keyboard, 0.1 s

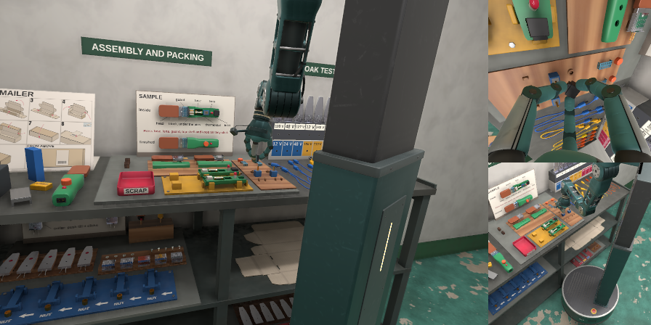R 64 266 1054, -1 91 42, 25 -40 88, 20, tips 0 -14 153, 18 10 153, -18 10 153. Base. Camera 357, 2 27 96, 100 -8 0

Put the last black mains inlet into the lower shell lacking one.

> a4 r1 i1 q8 l3 x15
